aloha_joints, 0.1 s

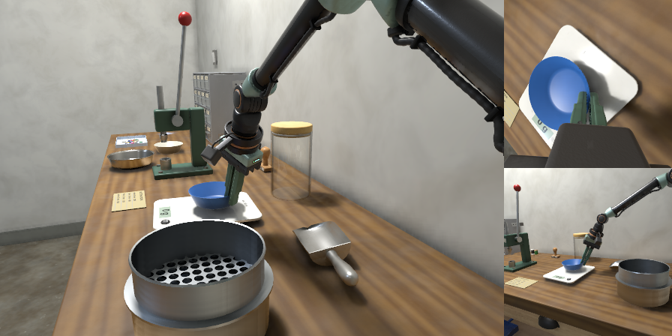R joints -6 46 75 32 68, 613 68 913, 44 5 -90, -78 -46 -41, 4. Camera -53 242 1166, 91 -30 -27, -32 -95 -2
[-0.110, 0.805, 1.310, 0.565, 1.187, 0.04]

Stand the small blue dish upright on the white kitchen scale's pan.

[-0.110, 0.821, 1.307, 0.555, 1.181, 0.05]
